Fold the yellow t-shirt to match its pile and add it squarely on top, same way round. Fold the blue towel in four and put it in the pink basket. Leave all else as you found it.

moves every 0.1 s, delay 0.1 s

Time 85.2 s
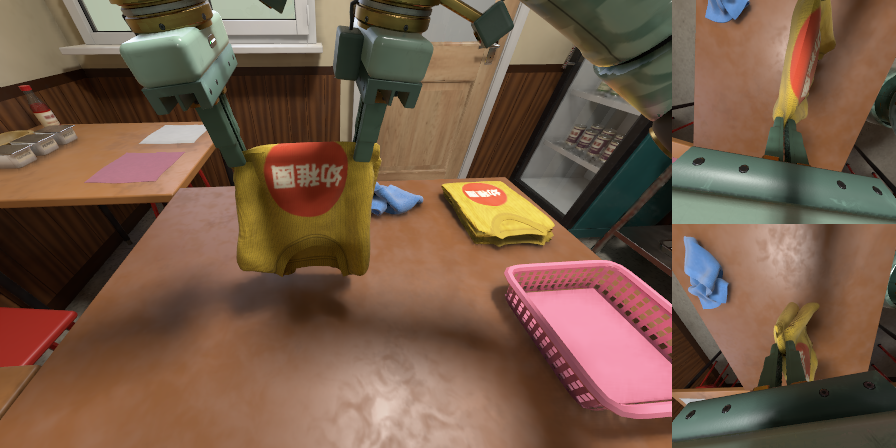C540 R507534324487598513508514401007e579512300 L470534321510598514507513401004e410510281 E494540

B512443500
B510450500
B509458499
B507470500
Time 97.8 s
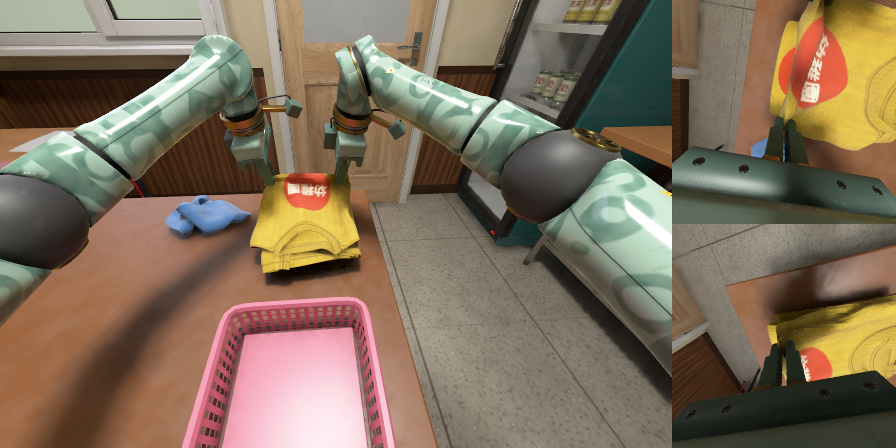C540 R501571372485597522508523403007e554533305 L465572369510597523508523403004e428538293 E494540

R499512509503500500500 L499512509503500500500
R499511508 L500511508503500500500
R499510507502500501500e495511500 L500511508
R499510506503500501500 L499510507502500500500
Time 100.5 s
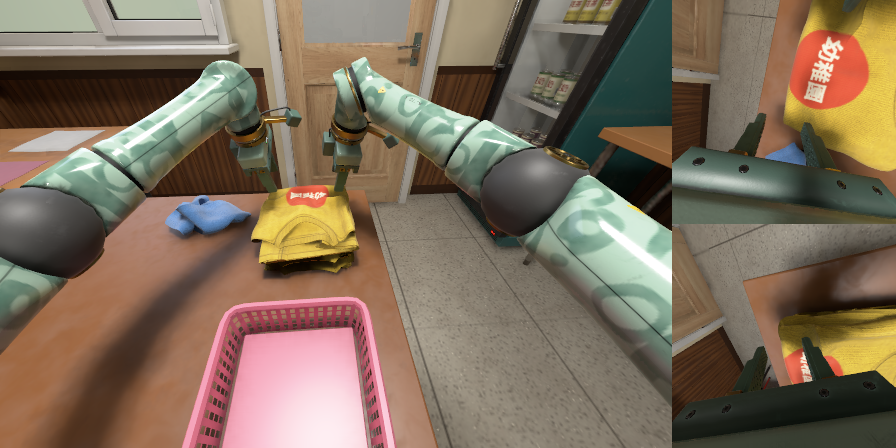C540 R500573380486594532508534406049e551535305 L464574376510593535508534406050e429539293 E494540

R501488496 L501489495
R500495498
hold
L500499499
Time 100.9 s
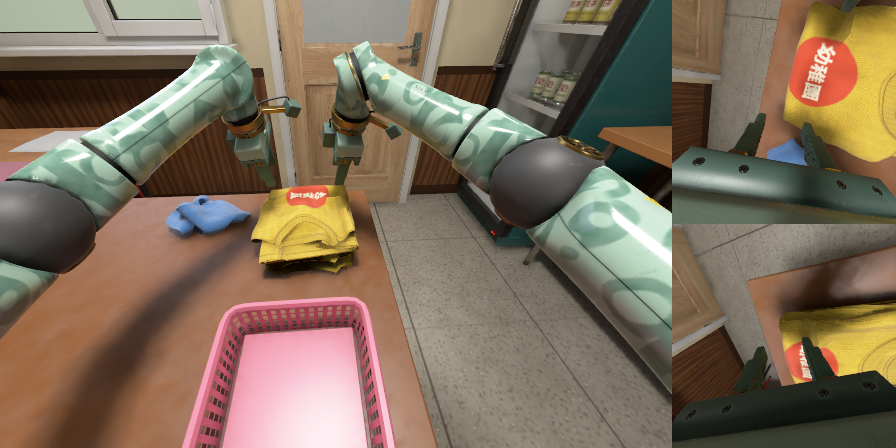C540 R500570379486594532508533406049e552533305 L464571375510593535508534406050e428538293 E494540

hold
R500499499501499500500 L499498499
R499499497501496499500 L496498497500498500500
R499499495500494498500 L492497494499495500500
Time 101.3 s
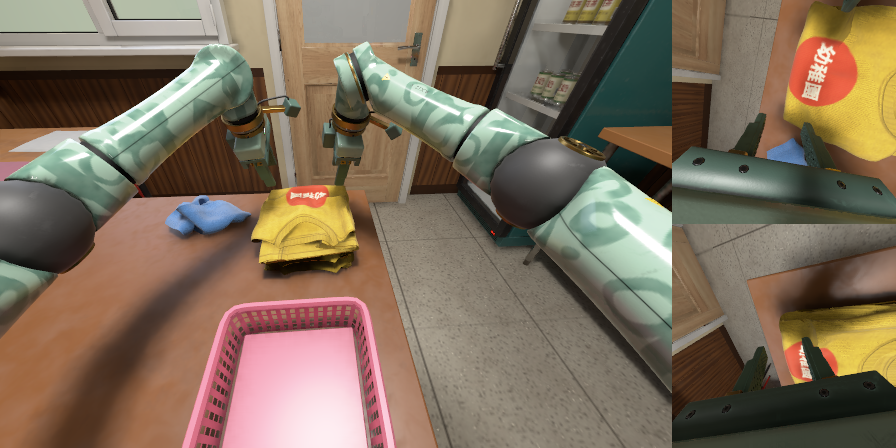C540 R500570378485593532510534407049e553534305 L463571375509593535509534407050e427538293 E494540

R499498493501492497500 L489496491498493499500
R499498492501490496500 L488495490498493499500
R499498491501489496500 L487495490499492499500
R498498491501488496500 L486495489498491499497
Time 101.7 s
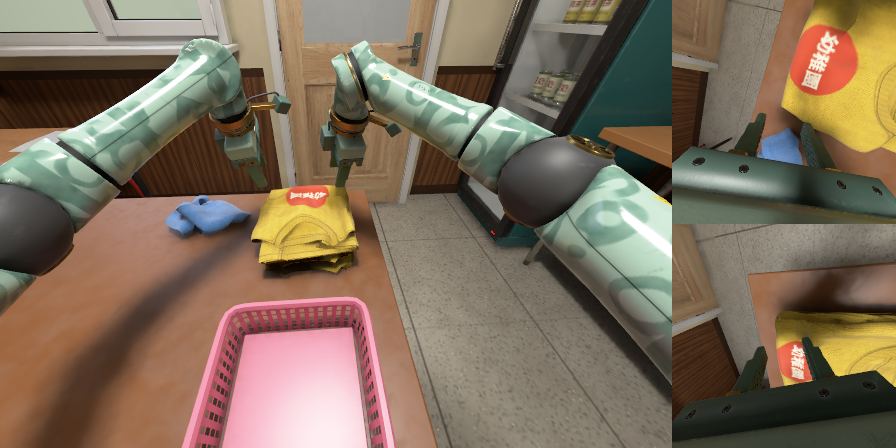C540 R500569375486594532525534410049e555533305 L458569371507594534520532408050e421538291 E494540

R497498491501487495500 L485495488497491499500
R497498490501487495500 L484494487498491499500
R497498490501486495500 L483495487498490499500
R497499490501486494500 L483495486497489499500
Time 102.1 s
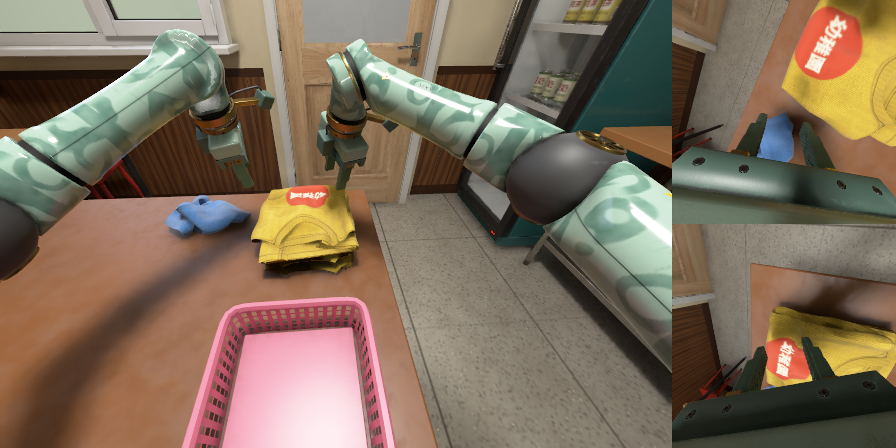C540 R498569372487594530546533417049e557532305 L451567367503595532534529411047e414537289 E494540

R496499490501485494500 L483496486497489499500
R495499490501485494500 L483496486497489499500
R495499490501484494500 L482497485497488499497
R495499491501484494500 L482498485497488499500
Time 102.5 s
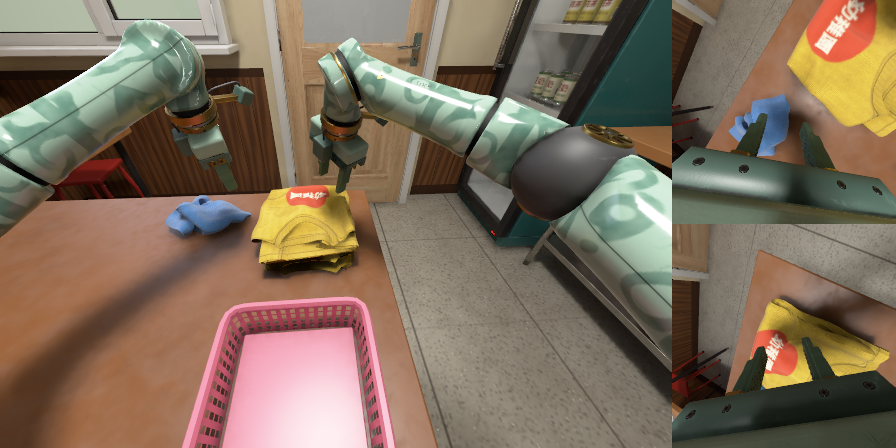C540 R496569368489595529566529431049e557530305 L443565361499596528549525417043e407536286 E494540

R495499491501484494500 L483498485498488498500
R494499491500484494500 L483499486498488497500
R494500492500484494500 L483500486499488497500
R493502493500484494500 L484500486500488497500
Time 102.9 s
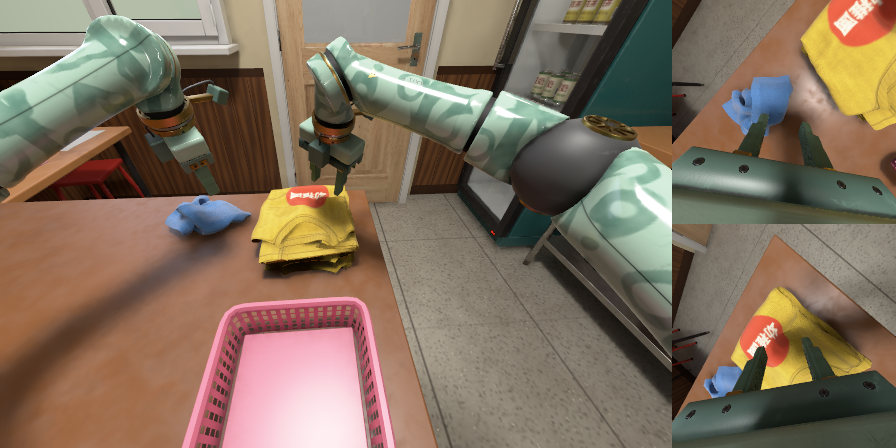C540 R494569364491596527584522450049e555528305 L436565355497596526565522427044e399535282 E494540

R492502492500485495500e494502500 L485499486500488497500
R492503492500485495500 L484499486500488497497
R493504493500485494500 L485499487500488496500
R493504493500485494500 L485499487500488496500
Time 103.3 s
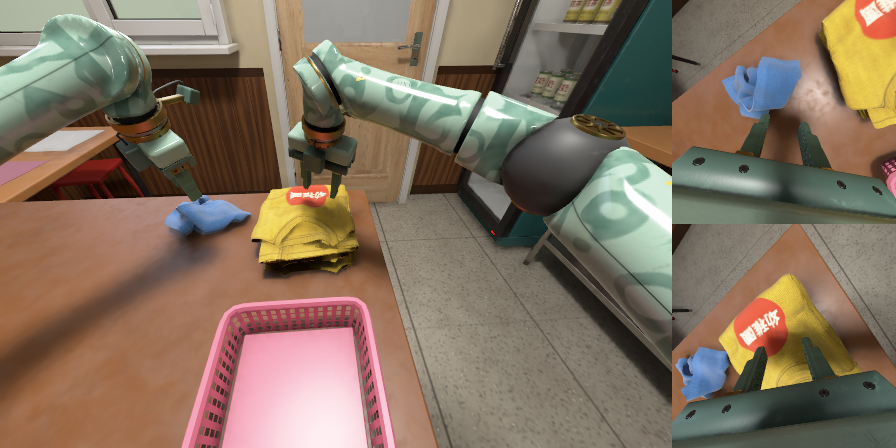C540 R491570361493596525595515471049e552528304 L429564349497596526578519440041e392534277 E494540

R492504493500486495500 L486500487500489497500
R492505494500487496500 L488500488499489497500
R492505495500488496500 L489500489499490497500
R493505495500488496500 L489499490500491497500
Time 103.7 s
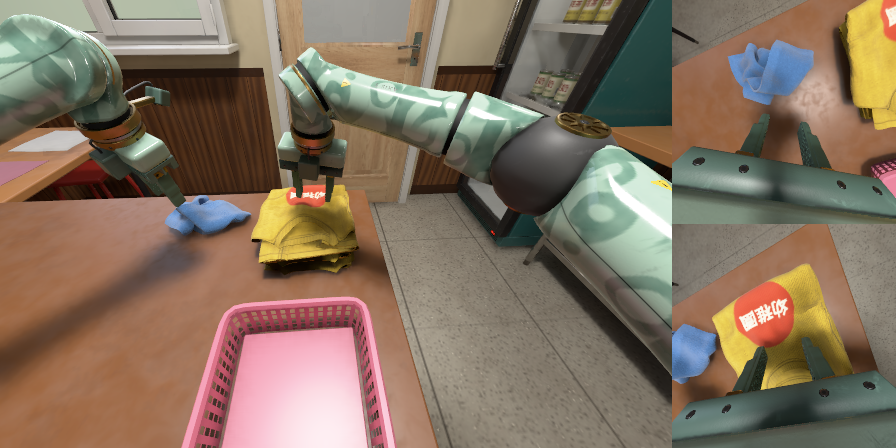C540 R487573359495597524599508491049e549528304 L423565344497597525588515454041e386533272 E494540

R493504495501489496500 L490499491500491498500
R494504496501490496500 L491499491500492498500
R494504497500491496500 L492499492500493498500
R495503497500492497500 L493499493500494498500
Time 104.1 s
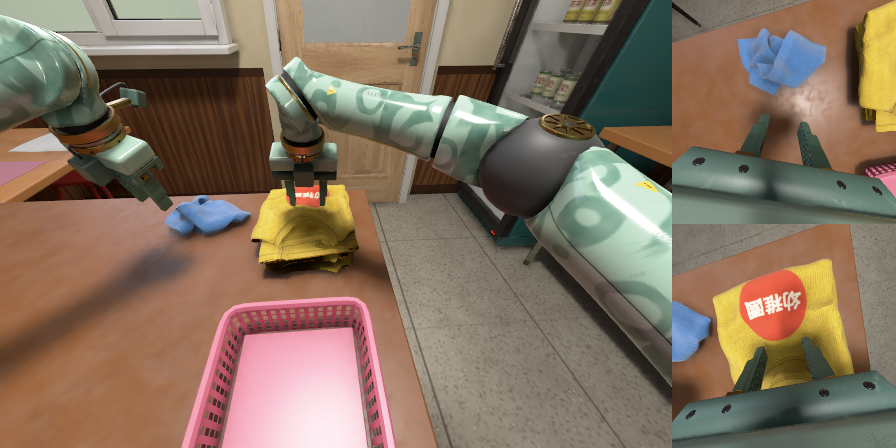C540 R484575357497597524600501506049e545528303 L419564341497597525593512466041e382533268 E494540

R497501498 L496500496
L499500498500499500500
hold
hold
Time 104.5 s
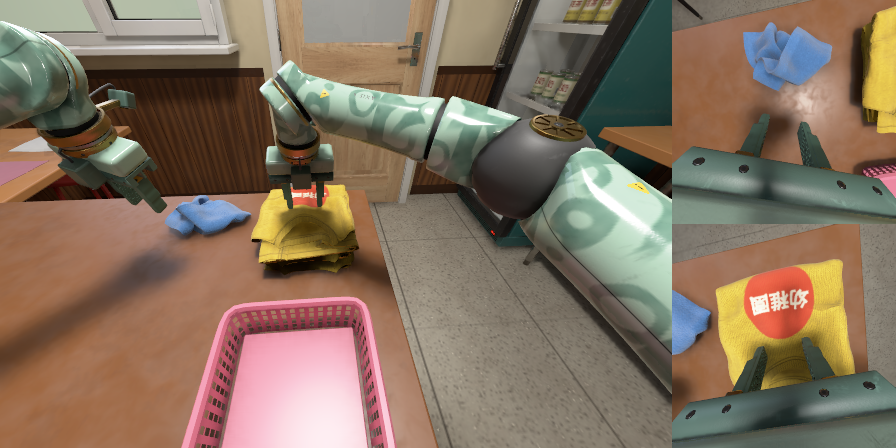C540 R483576357497597524599500510049e545528303 L418565340497597525594511468041e381533267 E494540

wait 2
R500501499
R500503499
R501505499
R501505500
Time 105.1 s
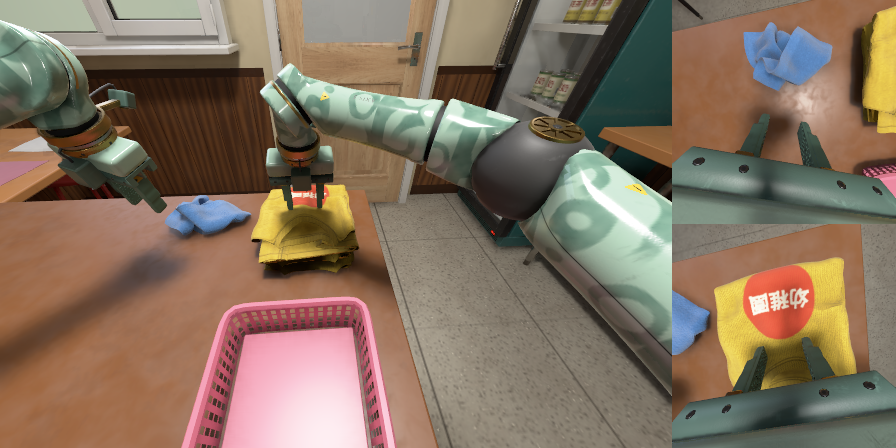C540 R483577357497597524599500510049e545529303 L418565340497597525594511468041e381533267 E494540

R500505500
R500504499
R500504499
R500505499
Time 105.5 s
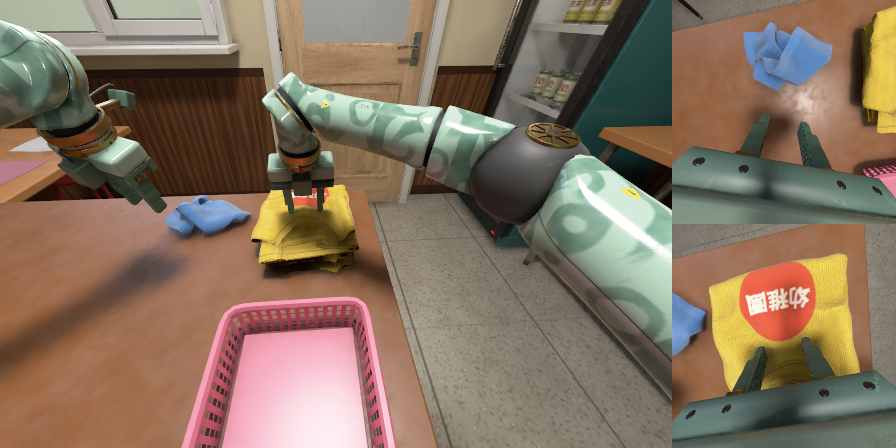C540 R483579357497597524599500510049e545530304 L418565340497597525594511468041e381533267 E494540

R500505499
R500505499
R500505499
R500505500
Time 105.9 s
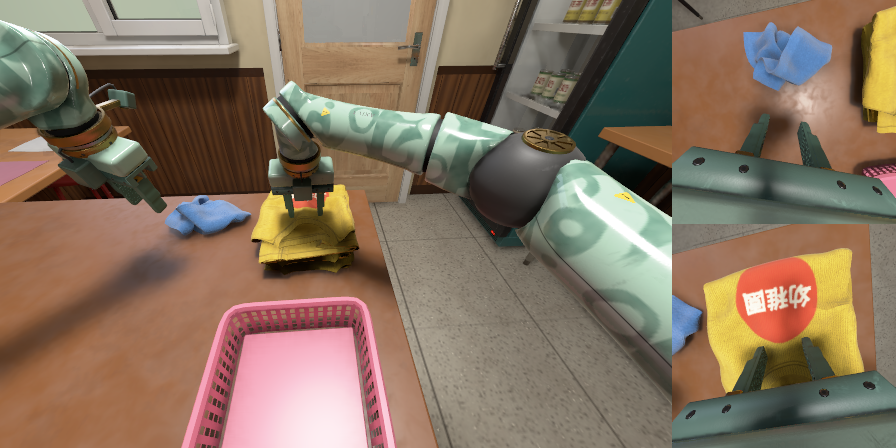C540 R483582357497597524599500510049e545532304 L418565340497597525594511468041e381533267 E494540

R500505500
R500505499
R501505499
R501506499
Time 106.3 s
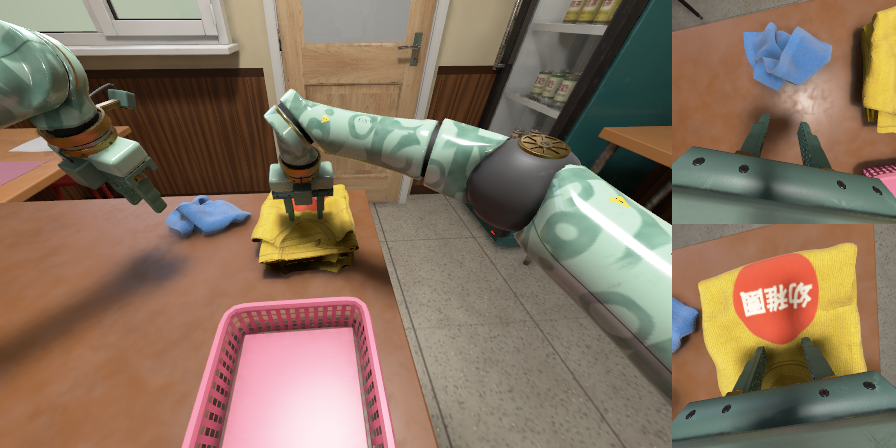C540 R483584357497597524599500510049e545533304 L418565340497597525594511468041e381533267 E494540

R500506499
R500499500
hold
hold
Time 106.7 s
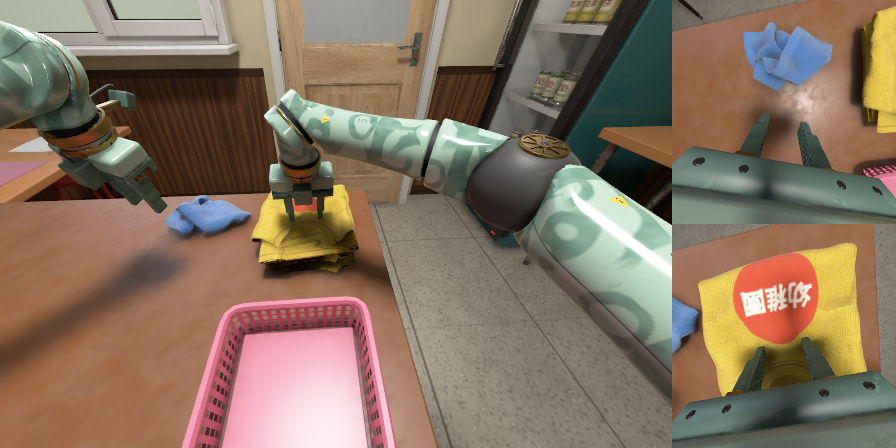C540 R483584357497597524599500510049e545533304 L418565340497597525594511468041e381533267 E494540

hold
hold
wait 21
R501496499
R501491499
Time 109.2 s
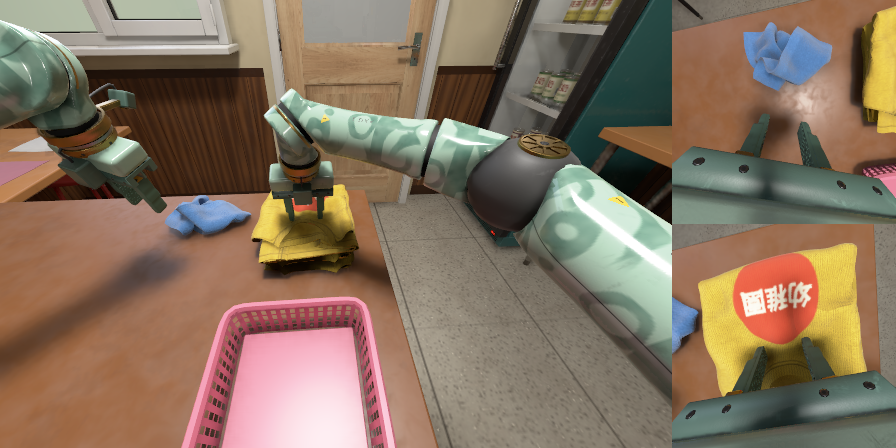C540 R483583357497597524599500510049e545532304 L418565340497597525594511468041e381533267 E494540

R500488500
R500485500
R500484499
R500483499501500499497
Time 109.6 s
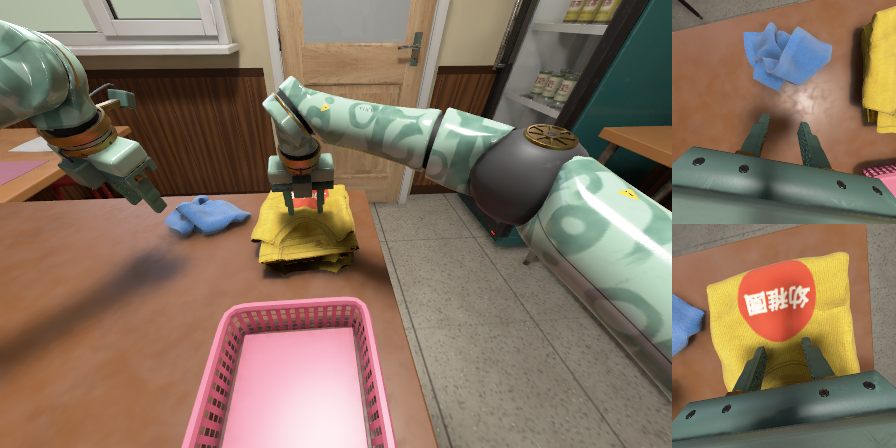C540 R483578357497597524599500510049e545529303 L418565340497597525594511468041e381533267 E494540

R504482499502502499500
R509482499502505500497
R518482499502507500500
R525483497502507500500
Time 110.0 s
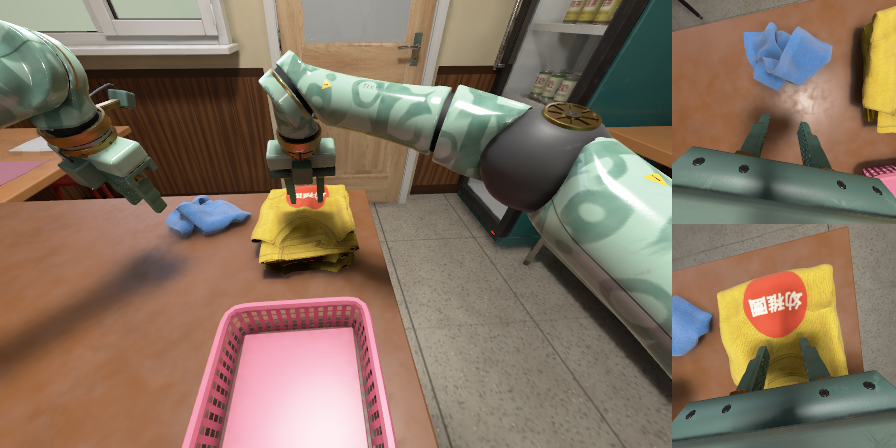C540 R486571357499596526600500505043e548524303 L418565340497597525594511468041e381533267 E494540

R531484496503506500500
R533486496503506500496
R531488497502505500500
R526491497501504500500
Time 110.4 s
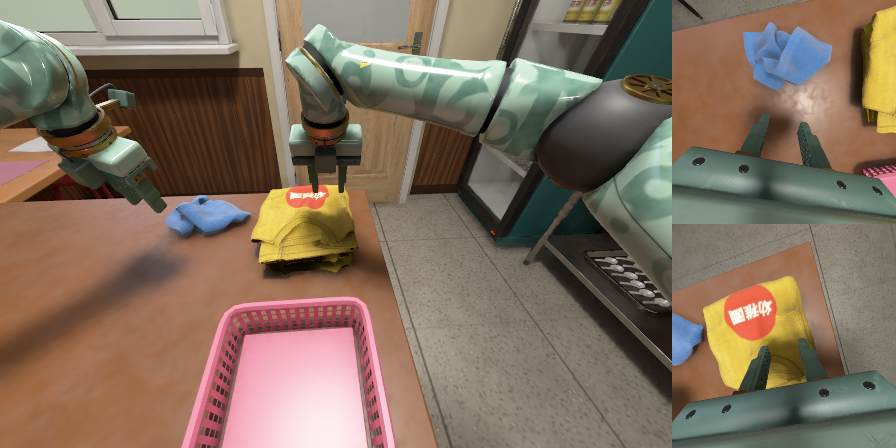C540 R499564356501595531600500496039e562519303 L418565340497597525594511468041e381533267 E494540

R516494498
hold
hold
R500500499
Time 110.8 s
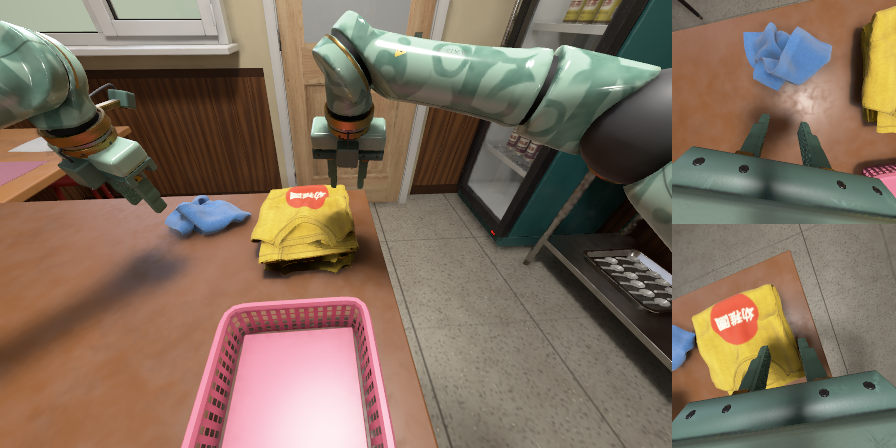C540 R505562355502595531600500493039e566518302 L418565340497597525594511468041e381533267 E494540

R500500499500501500500
hold
hold
hold
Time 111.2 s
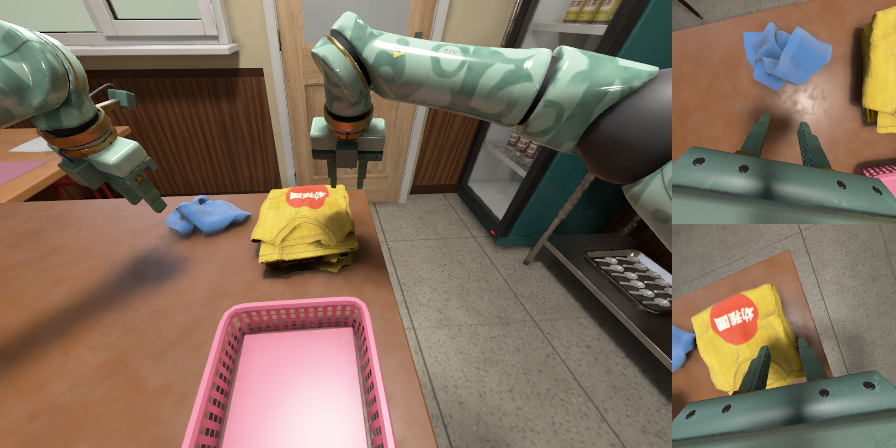C540 R505563355502595531600500492039e566518302 L418565340497597525594511468041e381533267 E494540

B500505500
B500515500
B501525500
R498499499 B501535500
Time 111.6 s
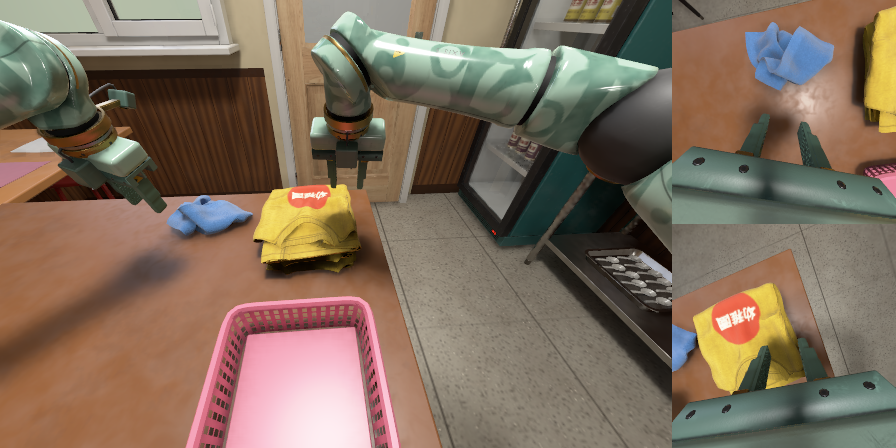C540 R505563355502595531600500492039e564518302 L418564340497597525594511468041e379533267 E494540

B501544499
B502551499
B502556500
B502561500
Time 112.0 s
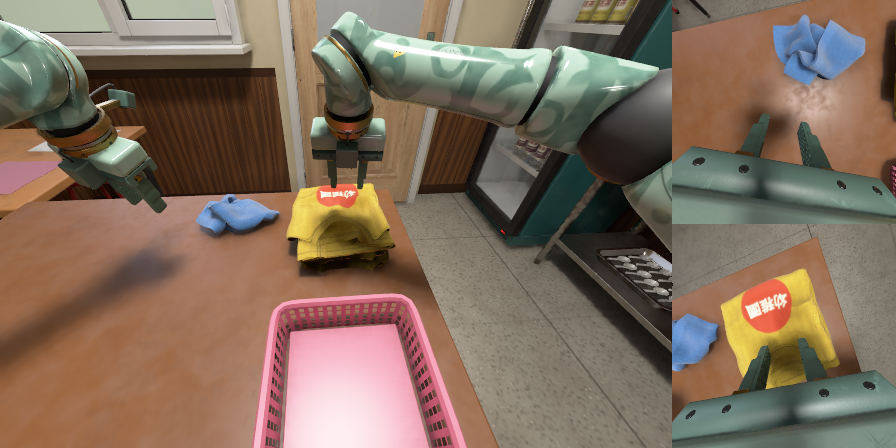C540 R505562355502595531600500492039e563518302 L418565340497597525594511468041e378533267 E494540

B502564499
B502565499
B502565500
B502562500
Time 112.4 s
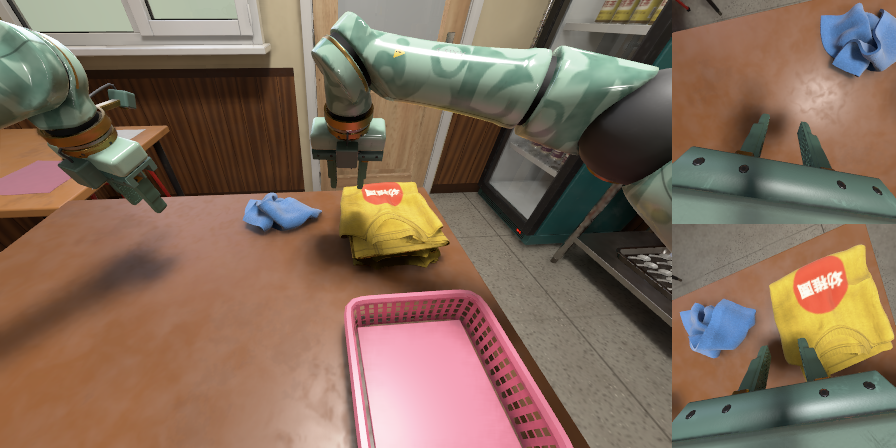C540 R505563355502595531600500492039e562518302 L418565340497597525594511468041e378533267 E494540

B501557499
B501553499
B501545500
B501536500
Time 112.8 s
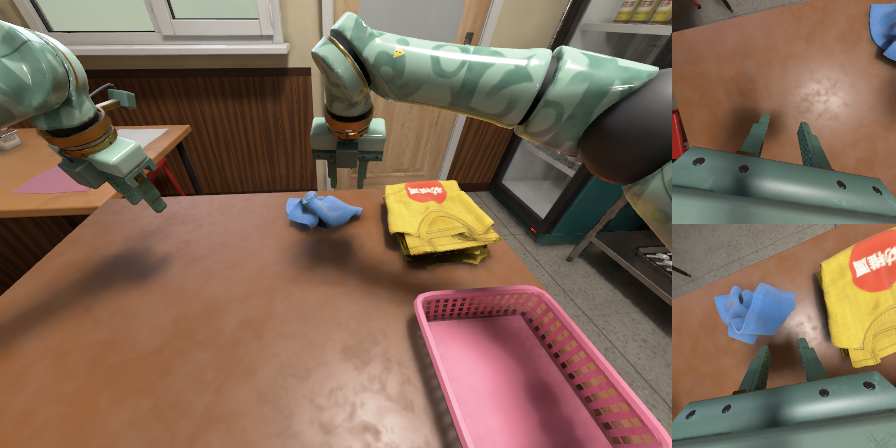C540 R505562355503595531600500492039e564518302 L418565340497597525594511468041e379533267 E494540

B501527500
B501517500
B500507500
hold
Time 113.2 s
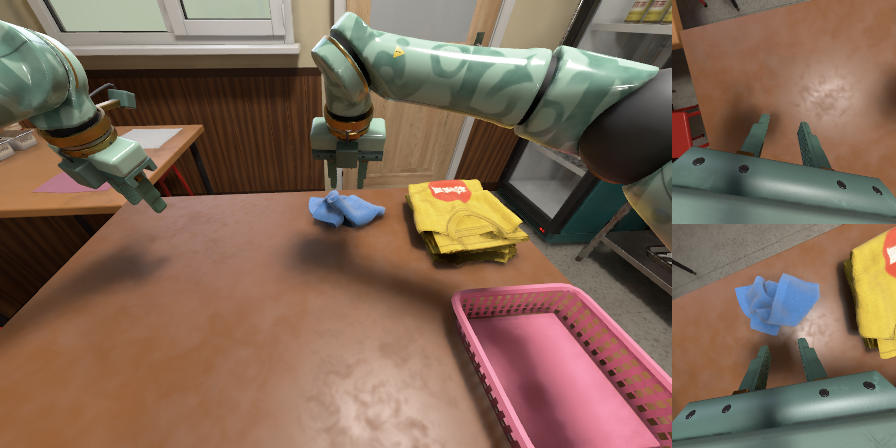C540 R505563355503595531600500492039e566518302 L418565340497597525594511468041e382533267 E494540

hold
hold
hold
hold
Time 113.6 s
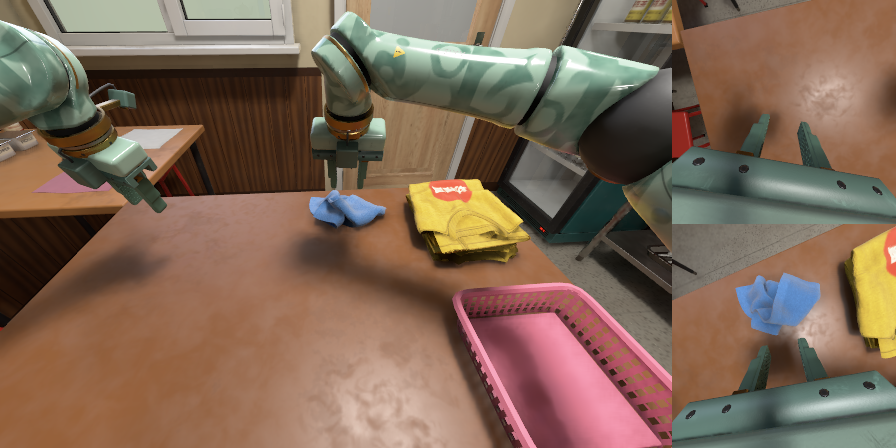C540 R505563355502595531600500492039e566518302 L418565340497597525594511468041e381533267 E494540

hold
R502499503 L507502501499499497497
R505500507501500500497 L514505503498498494500
R507501509502501500500 L519506504497498493500
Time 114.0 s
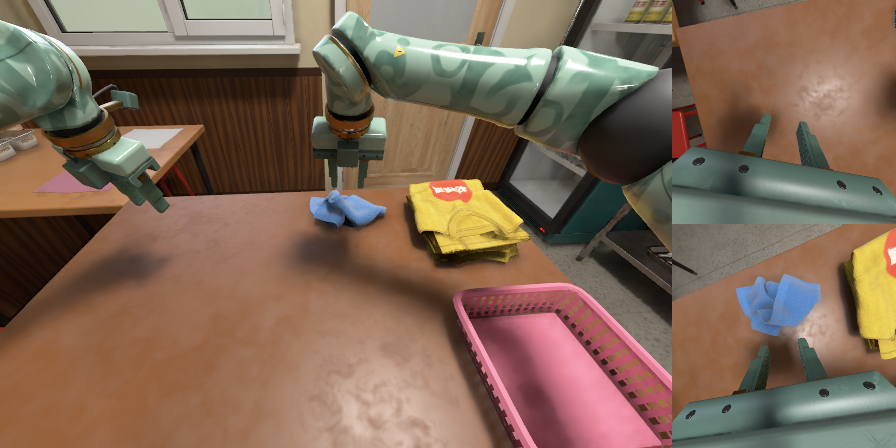C540 R506563357502595531600500492036e566519302 L421566341501597524595506470038e383534268 E494540

R507501510 L522506505497497492500
R507502511502501500500 L523507505496497490500
R507503512 L525508506496497489500
R507504513502501500500 L527509507496496489500
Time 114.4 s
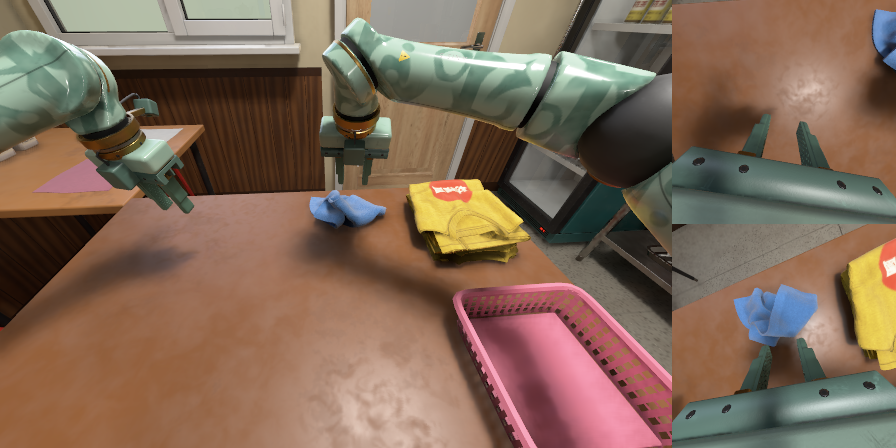C540 R509564362503594534600500491036e567520303 L431569343514597518596491474038e387536273 E494540

R507504513502501500496 L527509508496496489500
R507505514503501499500 L528509508496496488500
R507506515 L528509509495496487497
R506507515503501500500 L529509509495496486500
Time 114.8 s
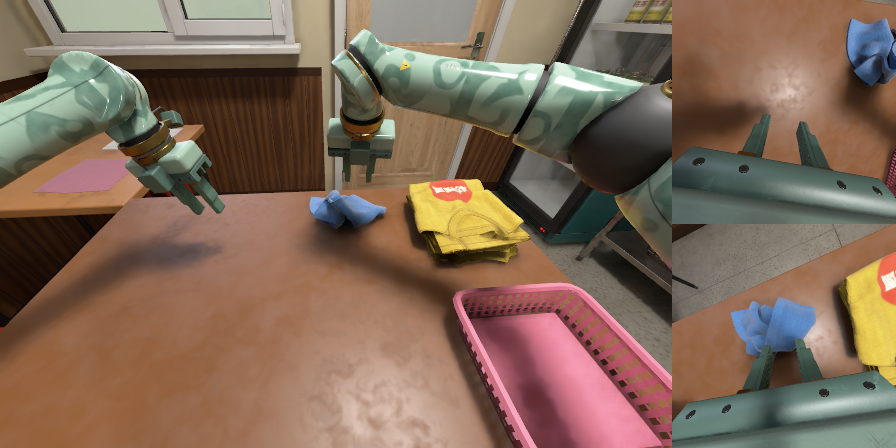C540 R512566368504593536599499490032e566522303 L443574347530595512594472482034e392539278 E494540

R505508515503501500497 L529509510495496486500
R505507514503501500500 L528509510496496487500
R503508514503501500500 L528509510496495487500
R502509514 L527509511497494488500
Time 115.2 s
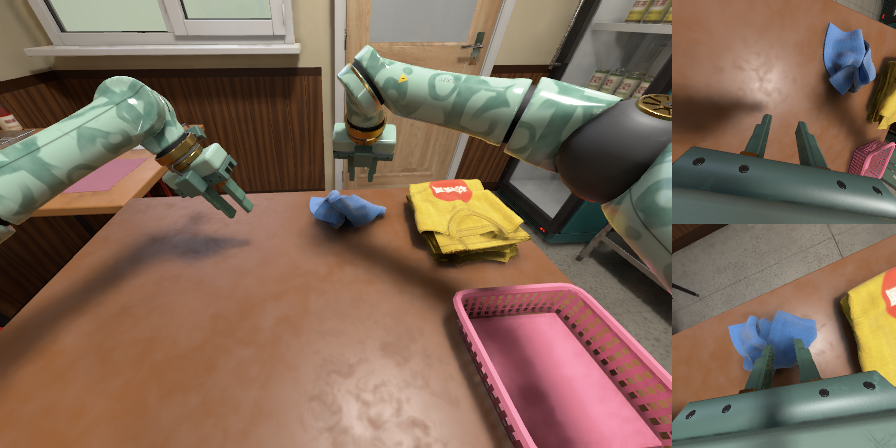C540 R514570375505591540599500488029e565525304 L456578351548587508588453491035e399545282 E494540

R502510513502501500500 L526510512498494489500
R502511513 L524509512499494490500
R502512513502501500500 L524508511499494490500
R501513512 L522508511499494491500
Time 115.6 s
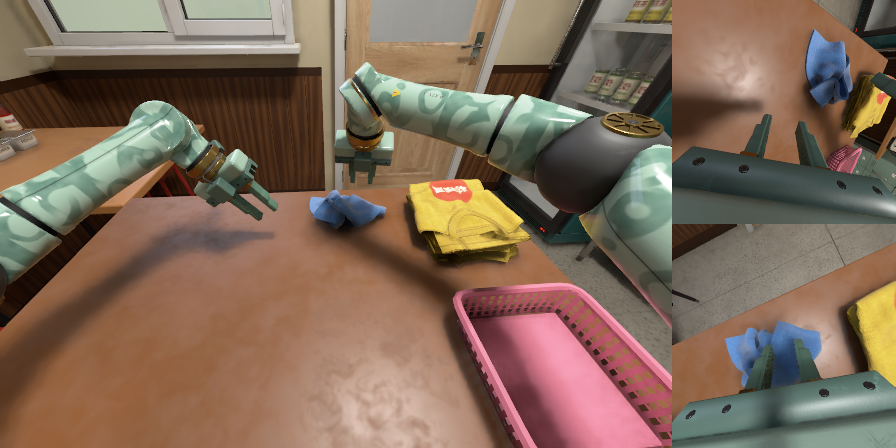C540 R515575381505591542599500487029e561529305 L467583357561579510579439500035e405550285 E494540

R501514511502501500500 L520508512499494491500
R500513510 L519507511499494491500
R500513510501501499500 L518507510499494492500
R500512509501501499500 L516506510499495493500
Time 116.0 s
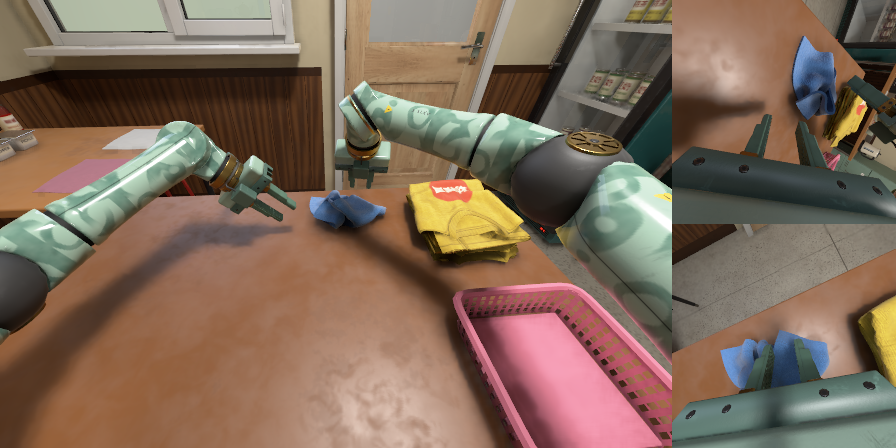C540 R515582386507590543599500485029e556533305 L475587361569571514571430509035e410555286 E494540

R499512508502500500500 L514505510499496494500
R500511507 L512505508499496494500
R500509505501501500500 L510504506500496495500
R500505503 L506501503
